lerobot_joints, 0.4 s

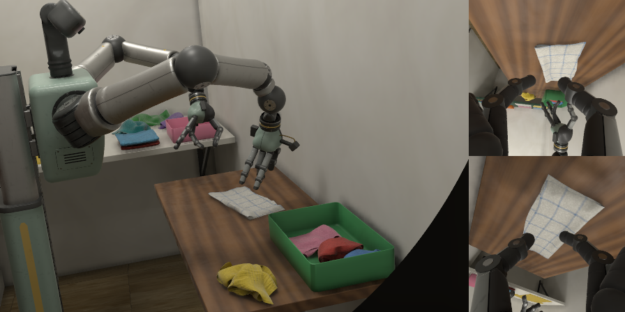R joints 118 37 -124 94 -56 32 -69, 577 -171 125, -2 32 -95, -77 -61 -19, 33, tips 0 -26 145, 23 102 129, 0 24 147, -23 102 129. L joints 121 56 -123 115 -43 32 -20, 486 142 150, -4 -59 -81, 100 0 -5, 29, tips 0 24 145, 23 -102 129, 0 -23 147, -23 -101 131. Torso joints 647. Base. Camera -3 -1859 686, 27 92 -27, 95 -30 -9
{"right_j1.pos": 118.4, "right_j2.pos": 37.4, "right_j3.pos": -124.2, "right_j4.pos": 94.1, "right_j5.pos": -55.5, "right_j6.pos": 32.2, "right_j7.pos": -69.4, "right_grip.pos": 26, "right_thumb_x.pos": 0.0, "right_thumb_y.pos": -25.8, "right_thumb_z.pos": 144.9, "right_index_x.pos": 23.0, "right_index_y.pos": 102.5, "right_index_z.pos": 129.2, "right_middle_x.pos": 0.0, "right_middle_y.pos": 24.5, "right_middle_z.pos": 146.9, "right_ring_x.pos": -23.0, "right_ring_y.pos": 102.3, "right_ring_z.pos": 129.2, "left_j1.pos": 121.2, "left_j2.pos": 55.7, "left_j3.pos": -123.3, "left_j4.pos": 115.2, "left_j5.pos": -43.2, "left_j6.pos": 31.5, "left_j7.pos": -20.2, "left_grip.pos": 23, "left_thumb_x.pos": 0.0, "left_thumb_y.pos": 24.1, "left_thumb_z.pos": 144.9, "left_index_x.pos": 23.0, "left_index_y.pos": -102.3, "left_index_z.pos": 129.0, "left_middle_x.pos": 0.0, "left_middle_y.pos": -22.6, "left_middle_z.pos": 147.2, "left_ring_x.pos": -23.0, "left_ring_y.pos": -101.1, "left_ring_z.pos": 130.6, "t1.pos": 647.3, "forward.pos": 0.0, "left.pos": 0.0, "turn_left.pos": 0.0}

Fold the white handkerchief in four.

{"right_j1.pos": 122.0, "right_j2.pos": 33.8, "right_j3.pos": -125.0, "right_j4.pos": 99.5, "right_j5.pos": -56.0, "right_j6.pos": 29.6, "right_j7.pos": -75.5, "right_grip.pos": 28, "right_thumb_x.pos": 0.0, "right_thumb_y.pos": -27.0, "right_thumb_z.pos": 144.9, "right_index_x.pos": 23.0, "right_index_y.pos": 102.7, "right_index_z.pos": 129.8, "right_middle_x.pos": 0.0, "right_middle_y.pos": 26.0, "right_middle_z.pos": 146.9, "right_ring_x.pos": -23.0, "right_ring_y.pos": 102.0, "right_ring_z.pos": 129.3, "left_j1.pos": 130.2, "left_j2.pos": 68.1, "left_j3.pos": -124.1, "left_j4.pos": 128.2, "left_j5.pos": -50.7, "left_j6.pos": 30.8, "left_j7.pos": -20.4, "left_grip.pos": 26, "left_thumb_x.pos": 0.0, "left_thumb_y.pos": 26.1, "left_thumb_z.pos": 144.9, "left_index_x.pos": 23.0, "left_index_y.pos": -102.4, "left_index_z.pos": 128.9, "left_middle_x.pos": 0.0, "left_middle_y.pos": -24.2, "left_middle_z.pos": 147.2, "left_ring_x.pos": -23.0, "left_ring_y.pos": -103.3, "left_ring_z.pos": 128.4, "t1.pos": 646.9, "forward.pos": 0.1, "left.pos": 0.1, "turn_left.pos": 0.0}
